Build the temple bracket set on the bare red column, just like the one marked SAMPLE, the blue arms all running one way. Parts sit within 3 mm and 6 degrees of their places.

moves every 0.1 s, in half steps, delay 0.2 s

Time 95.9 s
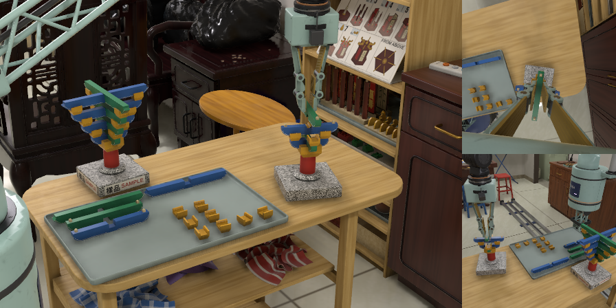C526 R549674691500600500599500517015e486538605

R500534500
R500532500
R500526500
R500518500
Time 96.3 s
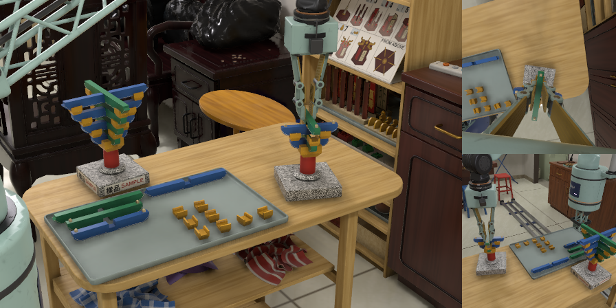C526 R549681691500600500599500517015e487543607

R500514500
hold
hold
hold
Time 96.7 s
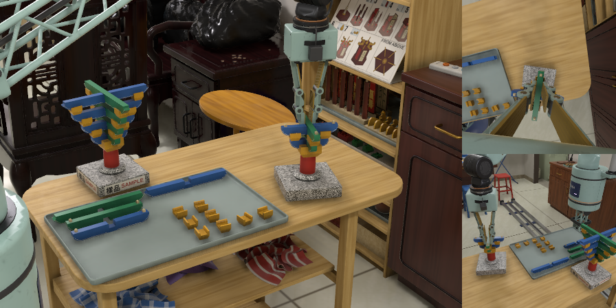C526 R549684691500600500599500517015e487544607

hold
R500500500500500500510
R500500500500500500509
hold
hold
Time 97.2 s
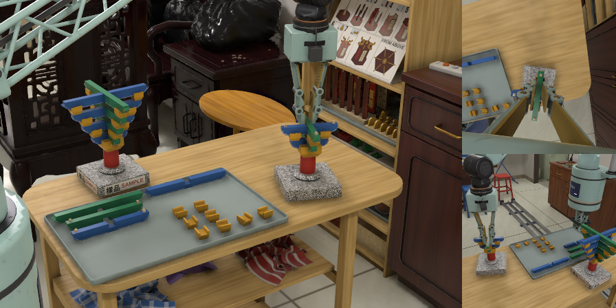C526 R549684691500600500599500517015e487544607

R500498500
R500488500
R500476498
R495462488
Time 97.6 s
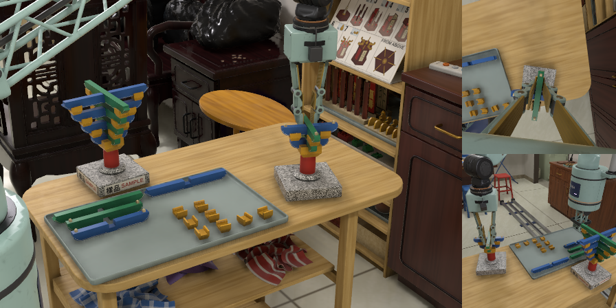C526 R549684691500600500599500517024e487544607

R485458473500498500500
R471464449500492500500
R458478426500484500516
R451498413498480502500
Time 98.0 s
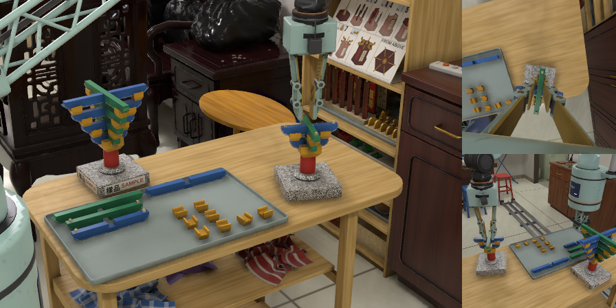C526 R548678689500600500598500517024e486537605

R448516409496480502500
R451536413496480502500
R455552416496480502500
R460564426496480502500
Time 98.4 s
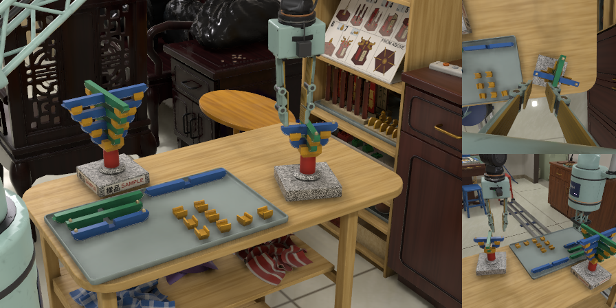C526 R538676672501600501595499530040e482518597

R461574432496478502500
R463580437496478502500
R466582439496480502500
R470580447498482502500
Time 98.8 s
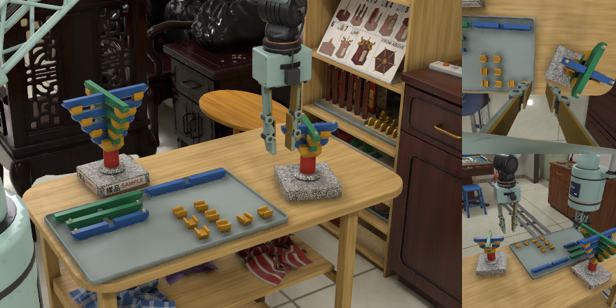C526 R529689656501600501590499544040e482514595

R473574455498484500500
R480564466498490500500
R488554479
R495536490
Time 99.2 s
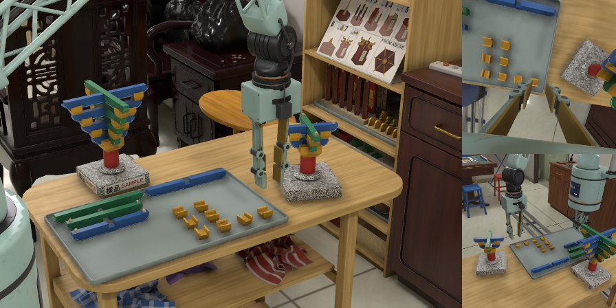C526 R521708644500600500582500557040e485522597

R498524498500500500500
hold
R502502500
hold
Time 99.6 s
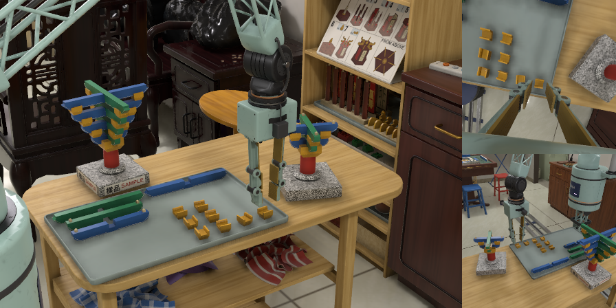C526 R520715642500600500582500558040e486526599

R500500500
hold
hold
hold
R500510502
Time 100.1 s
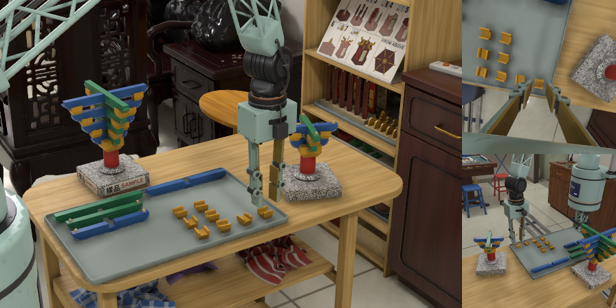C526 R520715642500600500582500558040e486526599

R498522502
R498534502
R498538500
R498532500
R500522500
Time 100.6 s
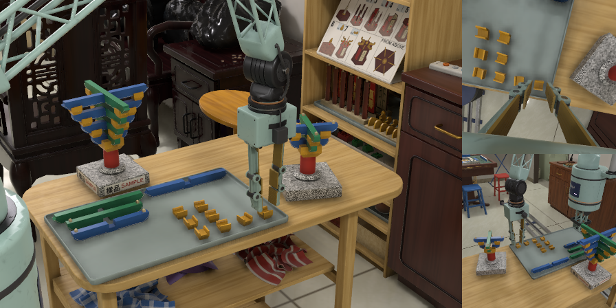C526 R520720642500600500582500558040e488531601

hold
R500504500
hold
R500500500500500500460
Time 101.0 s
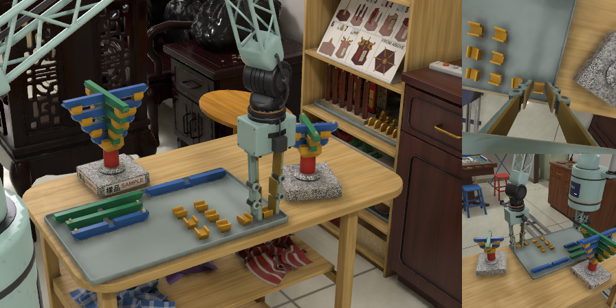C526 R520724642500600500582500558040e488534601

hold
hold
hold
hold
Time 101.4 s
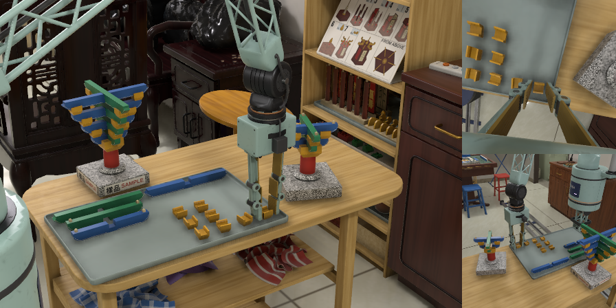C526 R520724642500600500582500558030e488534601

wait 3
R500488500
R500472502500502500500
R503448510
R506430519500504500500
